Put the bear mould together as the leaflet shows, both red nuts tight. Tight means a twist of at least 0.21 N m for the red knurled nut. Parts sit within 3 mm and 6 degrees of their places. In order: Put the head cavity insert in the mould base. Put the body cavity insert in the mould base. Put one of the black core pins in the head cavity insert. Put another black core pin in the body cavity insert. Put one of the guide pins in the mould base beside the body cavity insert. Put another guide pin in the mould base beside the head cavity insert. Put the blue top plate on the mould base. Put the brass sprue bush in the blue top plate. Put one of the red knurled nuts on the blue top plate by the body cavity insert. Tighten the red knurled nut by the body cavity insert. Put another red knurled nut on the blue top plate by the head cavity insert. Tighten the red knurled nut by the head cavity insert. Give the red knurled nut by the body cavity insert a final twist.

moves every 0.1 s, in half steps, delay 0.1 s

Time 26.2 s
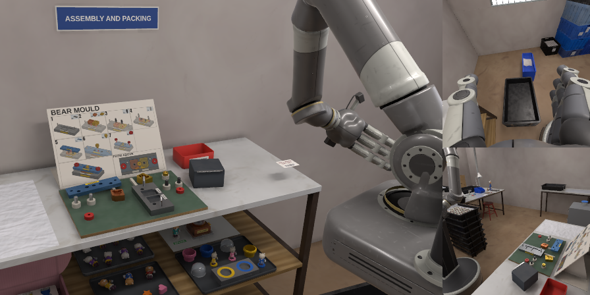C522 R618613561583544535533512406152t500408676i530590678m500590678r470590678e551500483

hold
Ri500503499r500503499
Ri500513494r500513494
Ri500521490r500521490
Ri500528482r500528482
Ri500521485r500521485
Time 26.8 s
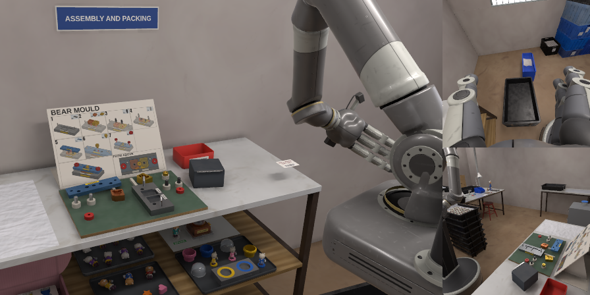C522 R618613561583544535533512406152t500408676i530611668m500590678r470611668e551500483

Ri500512490r500512490
hold
Ri500508494r500508494
Rt500501500i500507494m500499500r500507494
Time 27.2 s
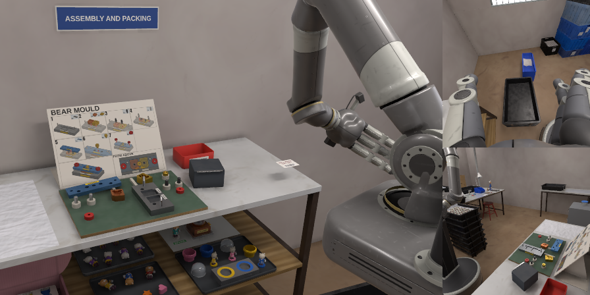C522 R618613561583544535533512406152t500407676i530619662m500590678r470619662e551500483

R500490500t500509500m500491500
R500476500t500512500m500488500
R500478498t500511500m500489500
R500490500t500509499m500490499
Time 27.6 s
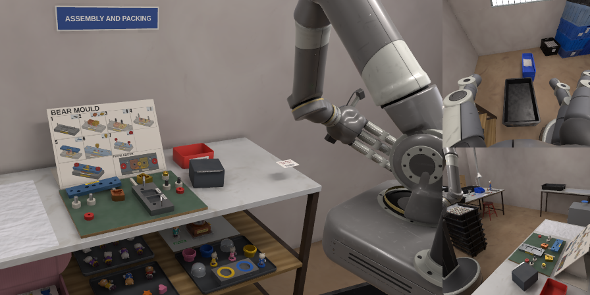C522 R618610561583544535533512406137t500418676i530624657m500579679r470624657e552498481

R500498502t500508499m500489499
Rt500507500m500489500
Rt500507500m500488500
Rt500507500m500488500
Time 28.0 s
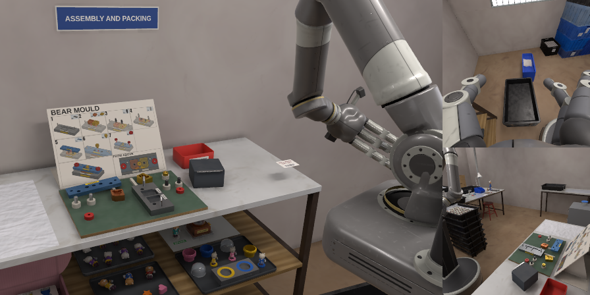C522 R618609561583544535533512406117t500426676i530624657m500566678r470624657e552498481

R498500502t500507500m500488500
R487502503501502504500t500508500m500488500
R472502504500504508500t500508500m500488500
R458502507502506511500t500509500m500488500
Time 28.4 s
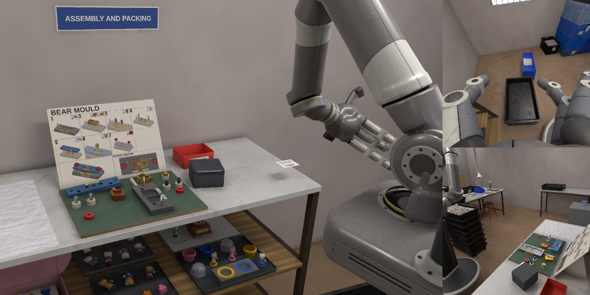C522 R615610562582546534532513406094t500434676i530624657m500552678r470624657e553497481

R439504509501508515500t500509500m500489500
R422506510500510520500t500510500m500495500
R407504507499512526500t500510500m500496500
R389502503498512530500t500510500
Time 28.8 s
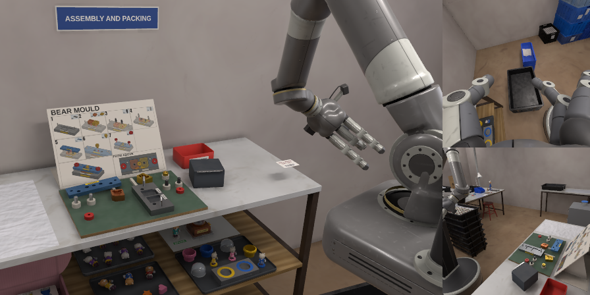C522 R598611563577558528522518404075t500444676i530624657m500543678r470624657e555496480

R370500497494510536500t500510500m500498500
R355496492490510539500t500506500m500499500
R346486486487508542500t500504499i500499501m500491498r500499501
R335478477484504546500i500500499m500499500r500500499
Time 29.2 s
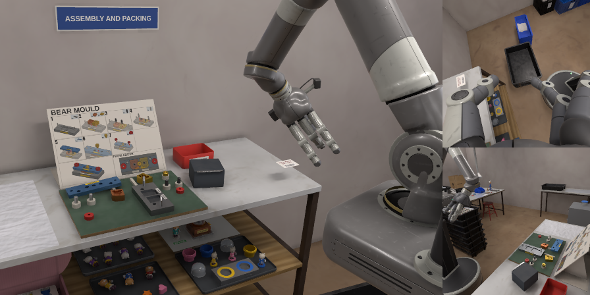C522 R567610561559578519510516402064t500452676i530624657m500540678r470624657e558494479

R331466470484500548500t500502500m500498500
R332456464482498547500t500510499i500498501m500491499r500498501
R341446460482496545500t500502500i500503497m500502500r500503497
R355442459483494543500t500503500
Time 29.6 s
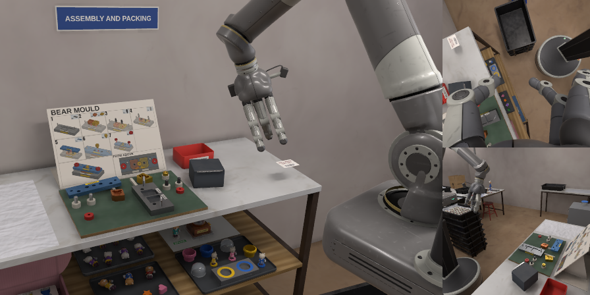C522 R530602553530595508507506400052t500458676i530619662m500533677r470619662e562491477

R372440458483492539500i500508493m500507501r500508493
R396442461487492534500i500505496r500505496
R419450468488494526500i500505496r500505496
R444464476492496519500i500501499r500501499
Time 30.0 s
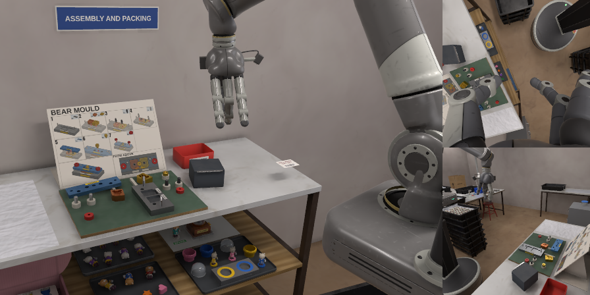C522 R505589545506600499512498401059t500458676i530624657m500540678r470624657e564489476

R470482487496498511500
R491494496499498506500i500501499r500501499
hold
hold
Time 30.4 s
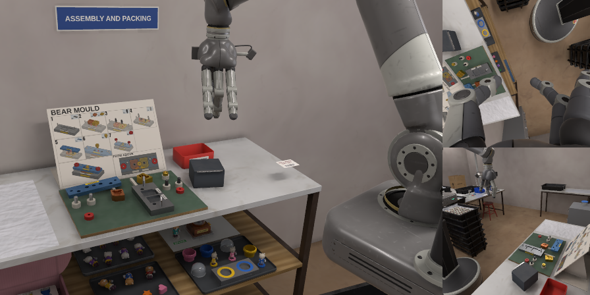C522 R501587543500600497514497401059t500458676i530623659m500540678r470623659e565489475

hold
B500500502
B500500511
B500500527
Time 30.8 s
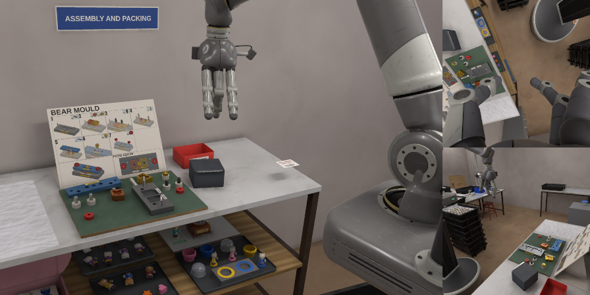C522 R500587542500600497515497401059t500458676i530623659m500540678r470623659e564489475

R497500497 B500500544
B500500557
B500500563
R500498498 B500500563
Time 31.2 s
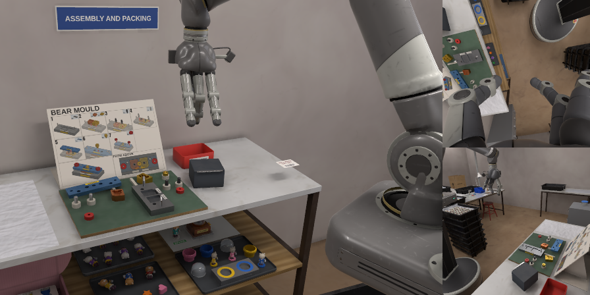C522 R480587519501600497533497406059t500458676i530623659m500540678r470623659e557489467

B500500557
B500500545
R502500502 B500500529
B501500512
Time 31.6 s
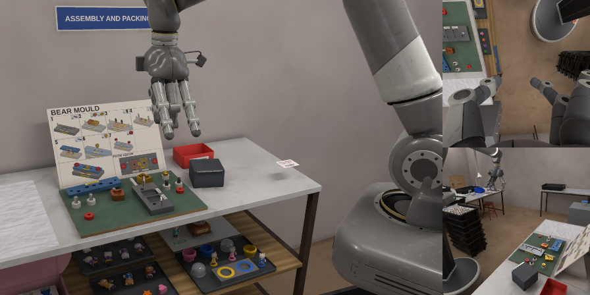C522 R471587503501600498543497410059t500458676i530623658m500540678r470623658e552489459

R503500507 B505500500
B513500493
B523500488
B533499484
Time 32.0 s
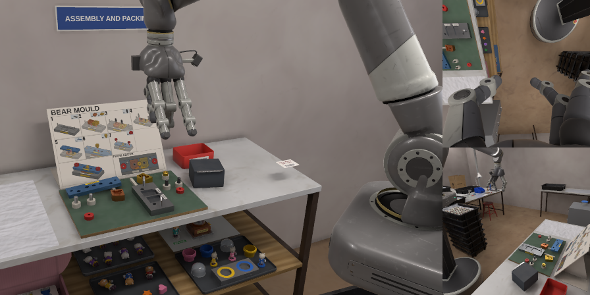C522 R468586509501600498542498409059t500458676i530623658m500540678r470623658e548489463

B541499481
B548499480
B555499477
B560499474
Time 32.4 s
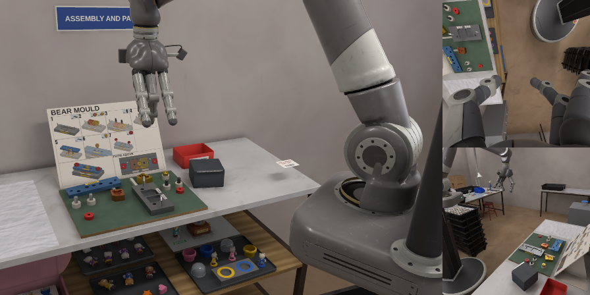C522 R455586529501600498536497407059t500458676i530623658m500540678r470623658e533489478

R499502504 B564498472
B567498470
B568498471
B567498471
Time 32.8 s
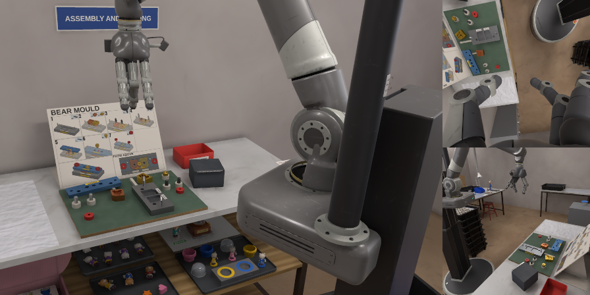C522 R441587559501600497528497404059t500458676i530623658m500540678r470623658e513489501

B565498471
B562498473
B558499476
B552499478
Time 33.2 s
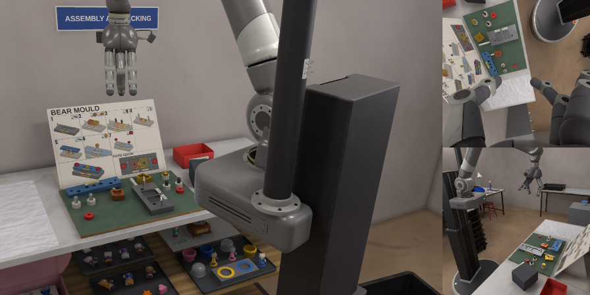C522 R429587587501600497520497402059t500458676i530623658m500540678r470623658e497489523

B545499480
B537499483
R503498497 B529499488
R501498496 B519499492
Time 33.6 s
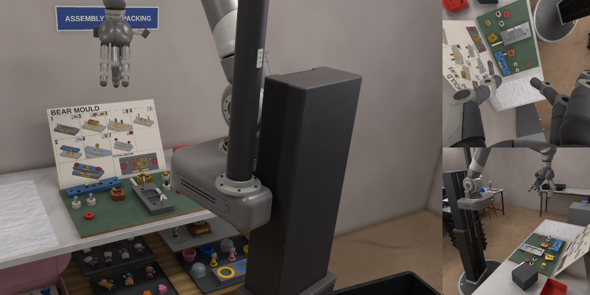C522 R423587606500600497514497401059t500458676i530623658m500540678r470623658e487489538

B509500497
hold
hold
hold
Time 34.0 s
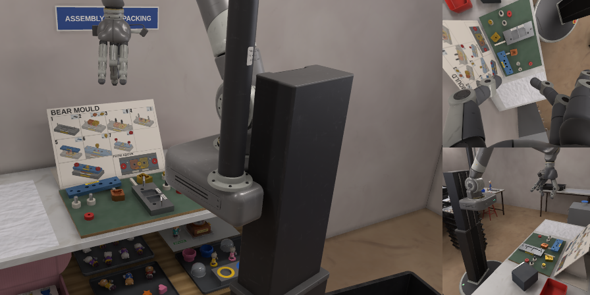C522 R422587607500600497514497401059t500458676i530623658m500540678r470623658e486489540

hold
hold
hold
hold
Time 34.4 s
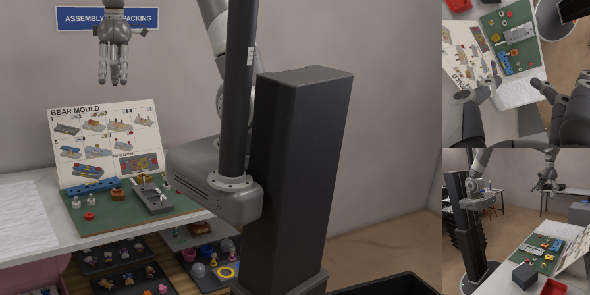C522 R422587608500600497514497401059t500458676i530623658m500540678r470623658e486489540

R500504500
R500512500e500512500
R500520500e500522500
R500526500e500530500
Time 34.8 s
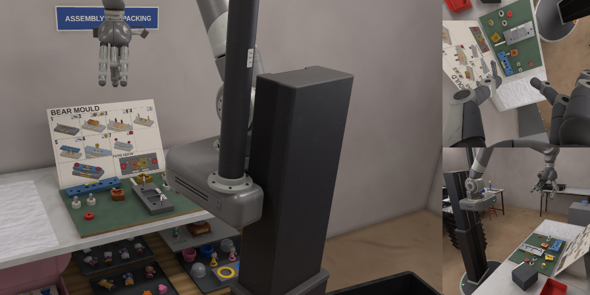C522 R422589608500600497514497401059t500458676i530623658m500540678r470623658e486491540

R500532500e500534500
R500540500e500538500
R500546500e500540502
R500548500e498542502
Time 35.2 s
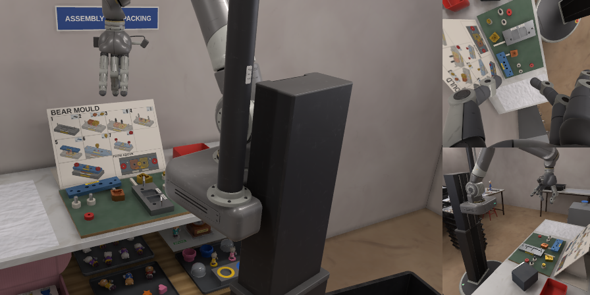C522 R422598608500600497514497401059t500458676i530623658m500540678r470623658e486499540

R500546498e498542500
R500544498e500540500
R500538500e502540500
R500540500e500542500
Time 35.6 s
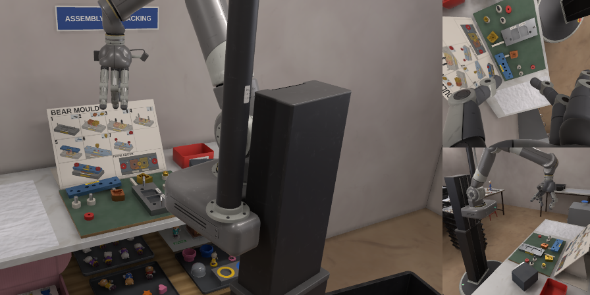C522 R422608608500600497514497401059t500458676i530623658m500540678r470623658e486509540

R500542500e500542500
R502540500e500540500
R502540502e500540500
R500538500e500540500
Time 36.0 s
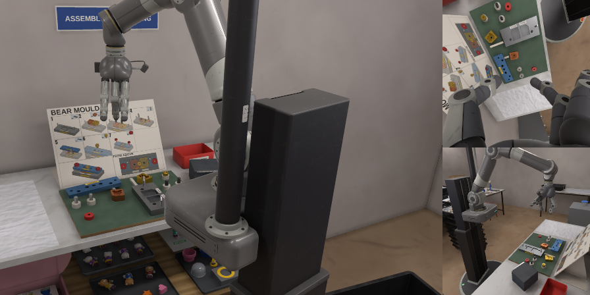C522 R422617608500600497514497401059t500458676i530623658m500540678r470623658e486518540

R500538500e500540500
R500540500e500540500
R500540500e500540500
R500538500e500540500
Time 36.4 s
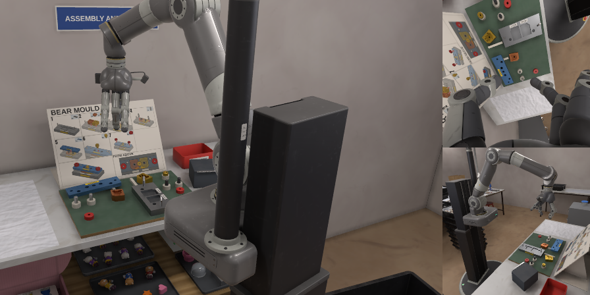C522 R422626608500600497514497401059t500458676i530623658m500540678r470623658e486527540

R500538500e500540500
R500540500e500540500
R500540500e500540500
R500540500e500540500
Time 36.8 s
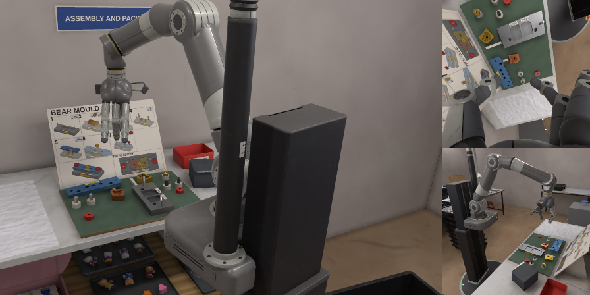C522 R422635608500600497514497401059t500458676i530623658m500540678r470623658e486536540

R500540500e500540500
R500538500e500540500
R500540500e500540500
R500538500e500540498
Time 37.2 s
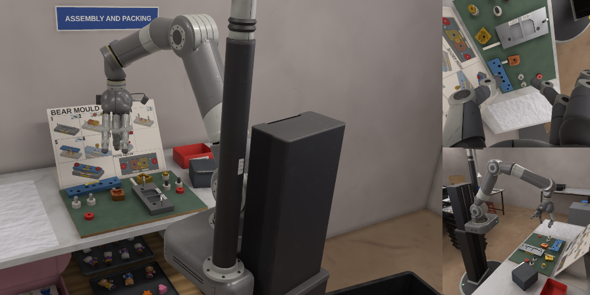C522 R422644608500600497514497401059t500458676i530623658m500540678r470623658e486544540

R500542498e500540500
R500540500e500540500
R502538500e500540500
R500540500e500540500
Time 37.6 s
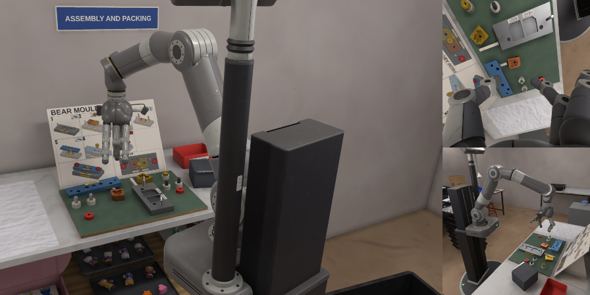C522 R422653608500600497514497401059t500458676i530623658m500540678r470623658e486553540

R500540500e500540500
R500540500e500540500
R500538500e502540500
R500538500e502540500
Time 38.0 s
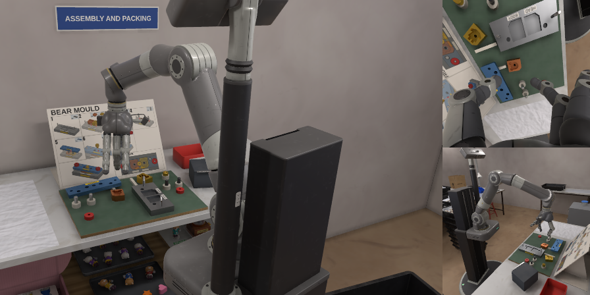C522 R422662608500600497514497401059t500458676i530623658m500540678r470623658e486562540

R500536500e500540498
R500530500e501540496
R500522500e502532498
R502516500e502518500
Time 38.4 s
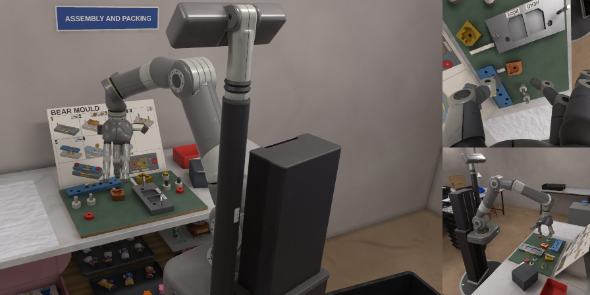C522 R422668608500600497514497401059t500458676i530623658m500540678r470623658e486571540

Re500508500
R500504500
hold
hold
hold
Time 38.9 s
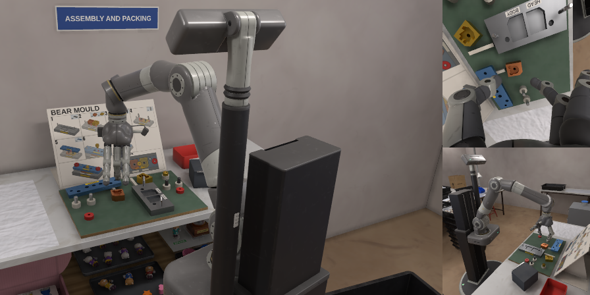C522 R422669608500600497514497401059t500458676i530623658m500540678r470623658e486572540

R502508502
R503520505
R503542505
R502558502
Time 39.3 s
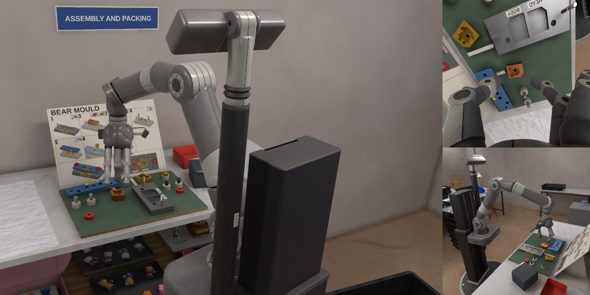C522 R423674609500600497514497401059t500458676i530623658m500540678r470623658e485572541

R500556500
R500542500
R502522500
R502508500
